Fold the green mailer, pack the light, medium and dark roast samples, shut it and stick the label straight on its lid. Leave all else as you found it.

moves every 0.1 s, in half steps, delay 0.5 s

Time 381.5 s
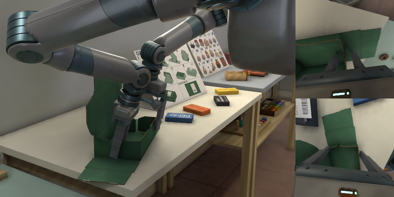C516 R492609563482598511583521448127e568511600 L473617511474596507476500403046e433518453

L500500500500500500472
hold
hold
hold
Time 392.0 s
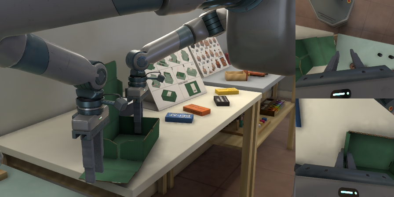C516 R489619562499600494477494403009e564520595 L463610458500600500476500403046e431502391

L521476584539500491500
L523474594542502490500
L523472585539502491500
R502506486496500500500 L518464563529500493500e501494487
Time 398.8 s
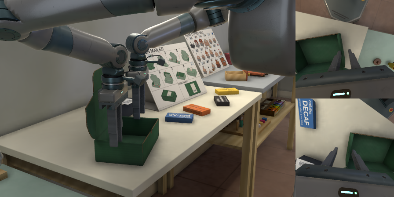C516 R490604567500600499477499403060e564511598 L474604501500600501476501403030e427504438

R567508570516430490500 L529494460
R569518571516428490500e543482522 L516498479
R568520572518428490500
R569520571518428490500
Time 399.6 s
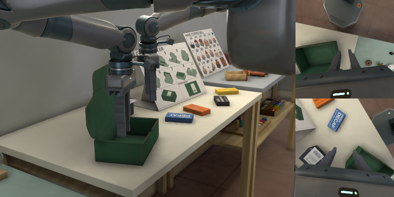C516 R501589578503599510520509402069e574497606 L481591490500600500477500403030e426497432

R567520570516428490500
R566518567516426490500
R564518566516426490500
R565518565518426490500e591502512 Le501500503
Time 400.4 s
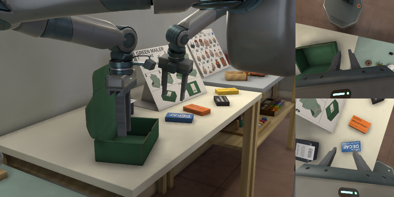C516 R525596604495595532591518462069e597491613 L481591490500600500477500403030e426497432

R563518564518426490500e614520490
R561516560517430492500e612520485
R555514553515438491500e592512485
R545510542511448494500
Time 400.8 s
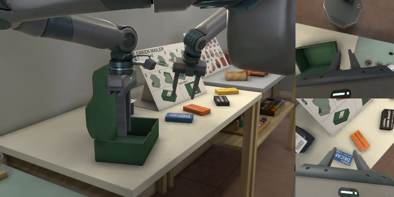C516 R535599614487592536599514500069e614492615 L481591490500600500477500403030e426497432

R528506526509468495500
R513502510505484498500
R504500502
hold
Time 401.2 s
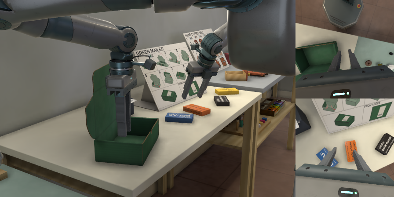C516 R547603626474589537587506548069e634496614 L481591490500600500477500403030e426497432

hold
hold
hold
L502498496
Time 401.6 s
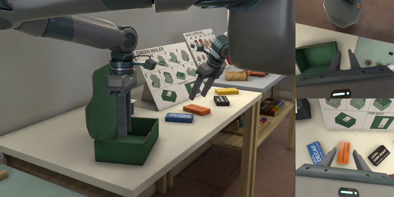C516 R553605632468588535574500567069e643496612 L482591490500600500477500403030e426497432

R499496497
L502498496
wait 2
R500516496
R500536496
R501556494
R501564494500502500500
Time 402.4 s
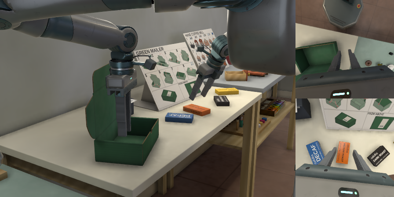C516 R553605632468588535574500568069e643496612 L482591490500600500477500403030e426497432

R501560492
R501550492
R501530494
hold
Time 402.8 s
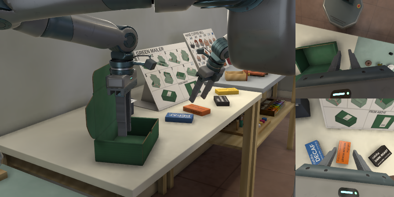C516 R553609632468588535574500568069e642497612 L482591490500600500477500403030e426497432

hold
hold
R500498500500500500497
hold
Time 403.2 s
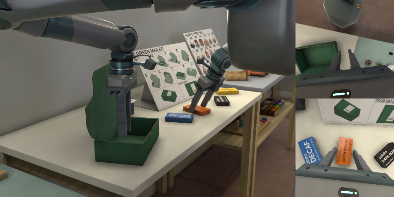C516 R553619631469588535574500567069e639504612 L482591490500600500477500403030e426497432

R501498498500500500497
hold
R501496498500500500497
hold
R501498498500500500497
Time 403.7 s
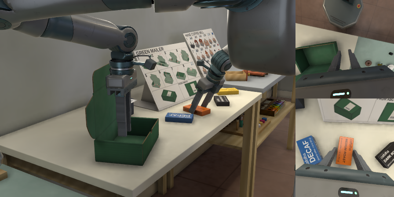C516 R553620631469588535574500567069e638505612 L482591490500600500477500403030e426497432

R501498498
R501494498
R501476498
R499452497
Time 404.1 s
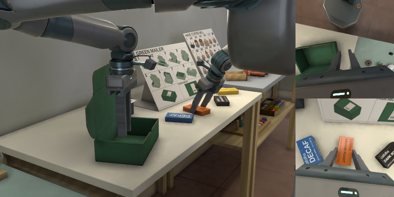C516 R553620631469588535574500567060e638505612 L482591490500600500477500403030e426497432

R492422488500498500500
R480406471500494500500
R457416444500488500500
R437438417500484500500e456476511
R421460398500480500500e433490513
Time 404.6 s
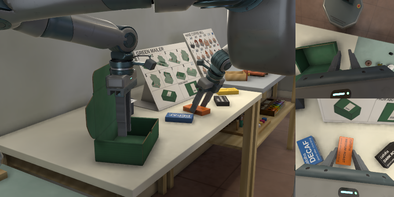C516 R553620631469588535574500567059e639504612 L482591490500600500477500403030e426497432

R415472392500480500500e417498513
R416478390500478500500e410504510
R416480390500478500500e405506507
R417480388499478502500e395502503
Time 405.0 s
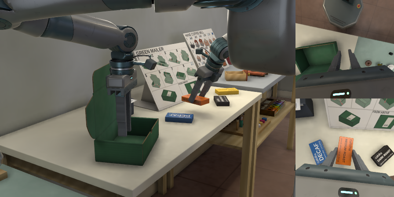C516 R550605627468588534572500569059e641497612 L482591490500600500477500403030e426497432

R415480387497478501500e391502499
R414478389497478501500e391502495
R416478390500478500500
R416478390500478500500
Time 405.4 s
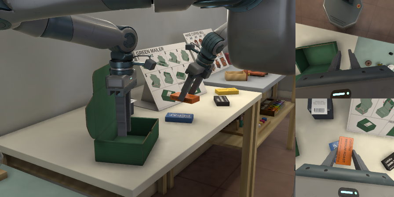C516 R537600612465588531565500576059e628496614 L481591490500600500477500403030e426497432

R416478390500478500500
R416478390499478502500
R417478388499478502500
R417478388499478502500
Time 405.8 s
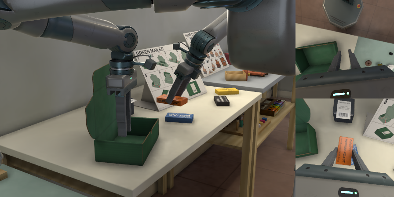C516 R521597591460588524553500585059e611497615 L482591490500600500477500403030e426497432

R418482391500478500500
R421498394500478500500
R427522404500480500500
R451562429499486502500
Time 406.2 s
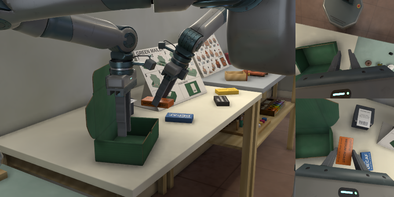C516 R508594575458589520543500590059e591497611 L481591489500600500477500403030e426497432

R473596462499492502500
R493614486
R501612498
R504594500
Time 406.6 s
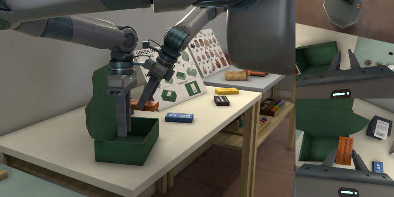C516 R491591554456589514529500596059e571497604 L481591489500600500477500403030e426497432

R504568500
R504538500
hold
hold
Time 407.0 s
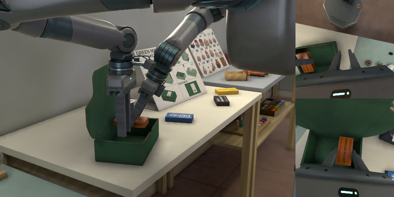C516 R484605544455589510523500597059e562508597 L481591489500600500477500403030e426497432

hold
hold
hold
L503498499
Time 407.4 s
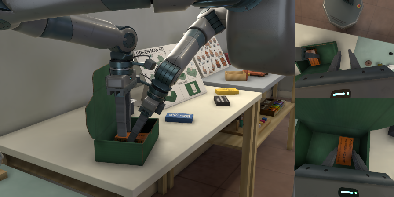C516 R484618544454588510523501597059e563518595 L481591489500600500477500403030e426497432

hold
hold
R504498502500500500510
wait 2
R503498499
R503488499 L495498491
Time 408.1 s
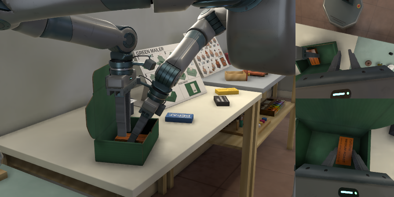C516 R484619544454588510523501597059e563519595 L481591489500600500477500403030e426497431

R503472499 L479498478
R503444499 L462498459
R503418499 L446498445e498480407
R502394501 L442498439
R505378502500502500500 L445498442
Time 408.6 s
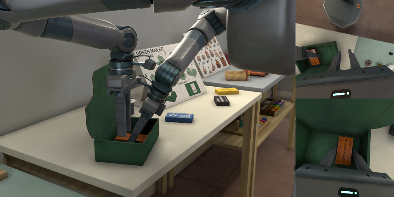C516 R484619545454588510523501597069e563519595 L481591489500600500477500403030e426497431

R521388522500508500500 L461498456
R545414551501516498500
R567450581501524498500
R581480598500530500500
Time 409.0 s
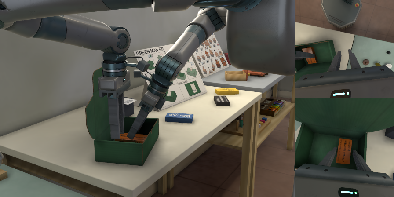C516 R485611545454588510523501597069e563513597 L476591484500600500476500403030e425496421

R588502606500534500500 L502498501
R590510606500534500500
R591512605500534500500
R588512606502534501500
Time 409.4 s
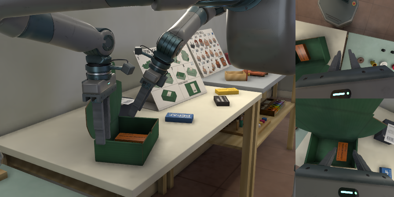C516 R487593548455588512527500596069e566499601 L468591475501600500477501403030e426494408

R589514604500534500500
R590514606501534498500
R590514606501534498500
R590514606501534498500
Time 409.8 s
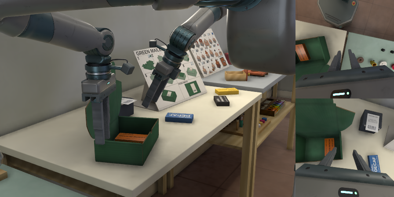C516 R501591565458589520544501590069e583498609 L467591476500600500477500403030e426494408

R591512605502534501500
R591512605502534501500e591496502
R591512605502534501500e584492498
R591512605500534500500
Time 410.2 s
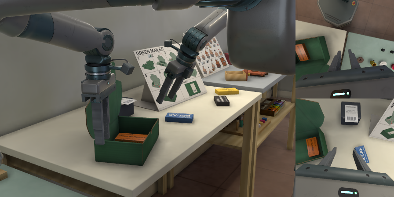C516 R516593584463588528561501579069e601499613 L467591475500600500477500403030e426493408

R591512605500534500500
R591512605501534498500
R592512603501534498500
R590512602501534498500
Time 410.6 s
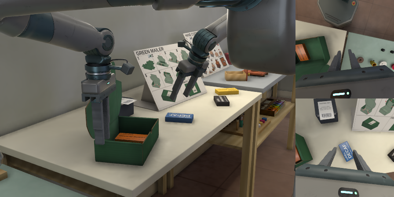C516 R532596602470588535576500565069e619499615 L467591476500600500477500403030e426494408

R590512602502534501500
R590512602502534501500
R592512603502534501500e542492490
R592510603501534498500
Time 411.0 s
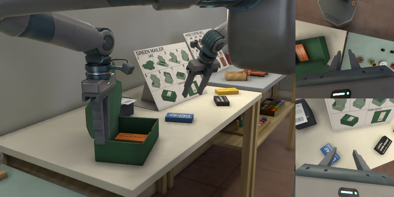C516 R547598620477589541588500548069e634497613 L468591476500600500477500403030e426494408

R590510602500534500500
R589512599500534500500
R582510592502532501500
R572508579503526499500
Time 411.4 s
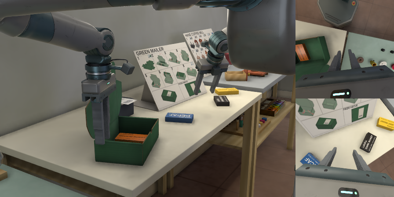C516 R562601638486589544595500530069e645497611 L468591476500600500477500403030e426494408

R551504556503518499500
R528500530
hold
R504496502500502500500
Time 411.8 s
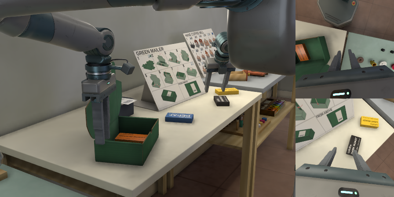C516 R576603654494589546599500512069e650496610 L468591476500600500477500403030e426494408

hold
hold
R499498497
hold
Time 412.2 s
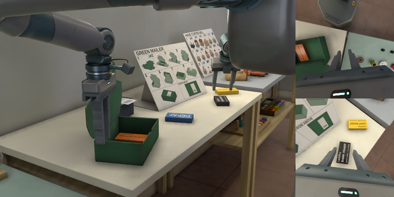C516 R588605667501588547600500497069e652497609 L468591476500600500477500403030e426494408

hold
R500498496
R498498495
hold
hold
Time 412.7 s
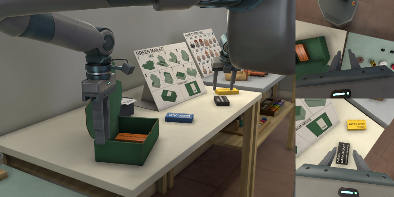C516 R588605668502588547600500496069e652497609 L468591476500600500477500403030e426494408

hold
R500516496
R498536495
R499556493
R499562493e466528507
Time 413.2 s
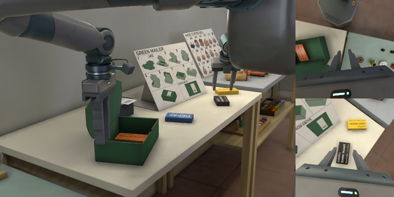C516 R588605667502588547600500496069e652497609 L468591476500600500477500403030e426494408

R501558492e469526506
R499546493502500501500
R501530494
hold
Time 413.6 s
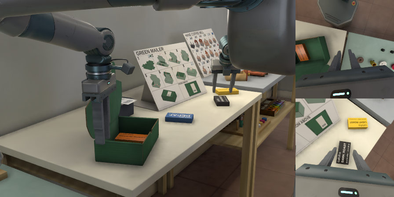C516 R588608667502588547600500496069e651498609 L468591476500600500477500403030e426494408

hold
hold
hold
hold
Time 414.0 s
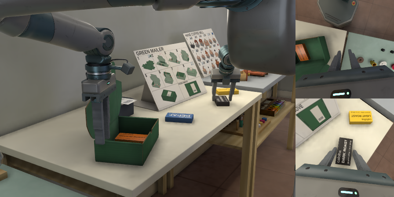C516 R587619666502588547600500496069e646503610 L468591476500600500477500403030e426494408

hold
R503496499
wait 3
R501498498500500500497
hold
R501498498500500500497
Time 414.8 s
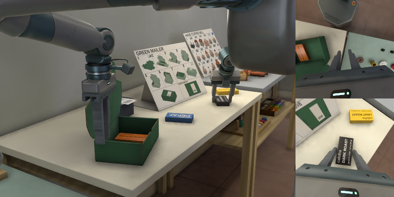C516 R587620666502588547600500496069e646504610 L468591476500600500477500403030e426494408

hold
R501498498500500500497
hold
R501498498500500500497
hold
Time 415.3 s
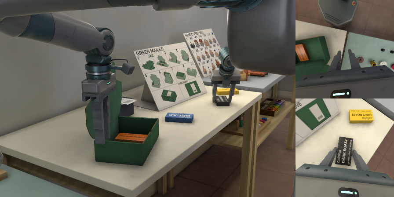C516 R587620666502588547600500496066e646504610 L468591476500600500477500403030e426494408

R501494498
R501474498
R500450496
R490420484500496500500
R475404467500490500500
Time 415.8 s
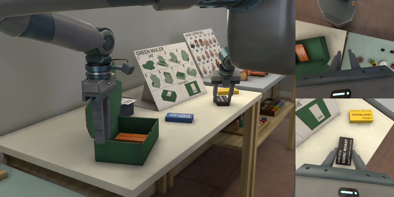C516 R587620666502588547600500496059e646504610 L468591476500600500477500403030e426494408

R454418437501482498500
R433444411501476498500e494480504
R419468393500472500500e479488508
R412480388500468500500
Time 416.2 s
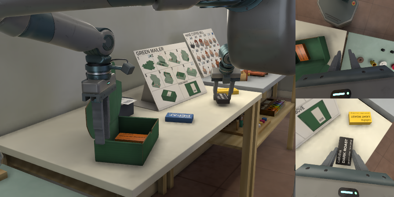C516 R587615666502588547600500496059e647502610 L468591476500600500477500403030e426494408

R414486384500468500500
R415486383500468500500
R413486382500468500500
R414486384500468500500e434508514
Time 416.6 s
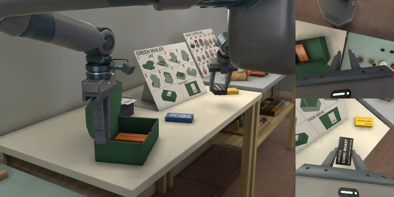C516 R581603657498588547600499505059e651497609 L468591476500600500477500403030e426494408

R414486384499468502500e426508513
R412486384499468502500e417504513
R413486382499468502500
R415486383500468500500
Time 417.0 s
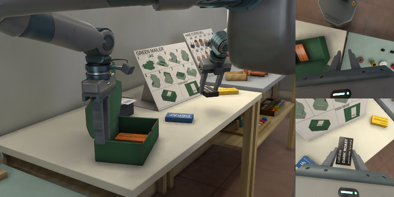C516 R564600636488588546597499526059e646497611 L468591476500600500477500403030e426494408

R415486383498468499500
R415486383498468499500
R415486383500468500500
R415486383500468500500
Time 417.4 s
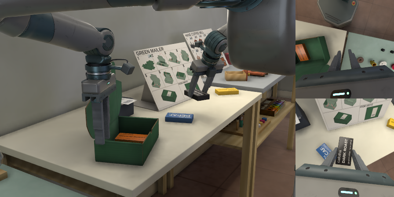C516 R548598616479588543590500544059e634498613 L468591476500600500477500403030e426494408

R415484383499468502500e382506484
R416486381499468502500
R417486382499468502500
R417486382500468500500
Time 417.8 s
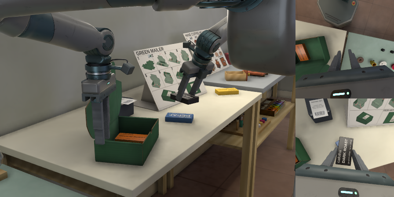C516 R533596596472588538580499560059e617500614 L467591476500600500477500403030e426494408

R417486383500468500500
R415486383500468500500
R415484383499468502500
R417484382499468502500
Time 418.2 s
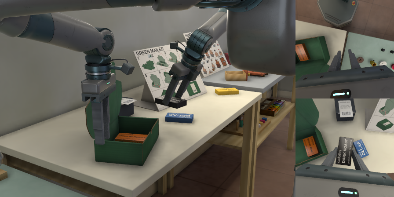C516 R518594576465588532567500574059e597502612 L467591476500600500477500403030e426494408

R417484382499468502500
R419488382500468500500
R420500385498468499500
R428520393500470500500
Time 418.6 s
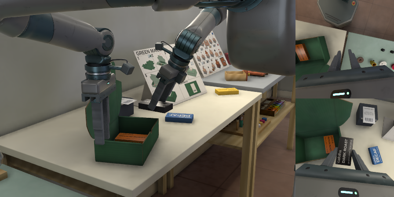C516 R505592558461588526554499584059e577503606 L467591476500600500477500403030e426494408

R448560422499478502500
R470598454499488502500
R491620481
R500618496
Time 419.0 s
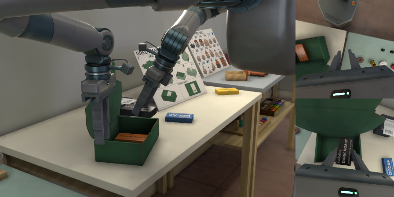C516 R490590538456588518537499593059e558502596 L467591475500600500477500403030e426494408

R504596500
R504572500
R504540500
hold
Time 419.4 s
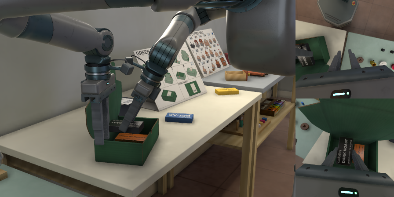C516 R479601523455588512523499597059e547509586 L467591475500600500477500403030e426494408

hold
hold
hold
hold
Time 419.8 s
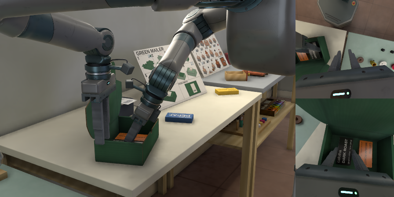C516 R479617522454588511523500597059e548521582 L467591476500600500477500403030e426494408

hold
hold
R504498502
hold
hold
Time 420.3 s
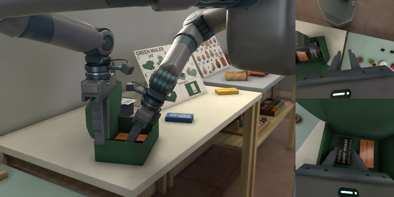C516 R479619522454588511523500597059e548523582 L467591475500600500477500403030e426494408

hold
R503498499500498500511
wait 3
R504496500
R503480499
